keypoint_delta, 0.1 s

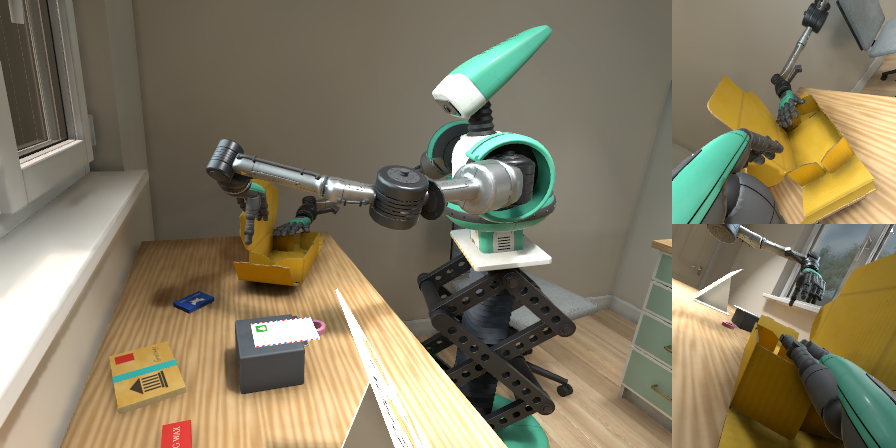R -93 484 1210, 1 78 -63, -32 -59 -74, 32, tips 59 102 75, 26 144 97, 4 154 102, -18 145 97, -40 122 85. L -171 308 905, 2 99 17, -11 17 -98, 96, tips 15 12 123, 21 -106 124, 4 -106 125, -13 -106 121, -28 -104 103. Base. Camera 495, 1 31 95, 100 -5 0

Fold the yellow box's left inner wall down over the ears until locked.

R499518499509496496509503503t497501501i500500500m500500501r500499500l497495505 L495509493500498509498501490t500487501i500508501m500509500r500509500l501507503 B500500500
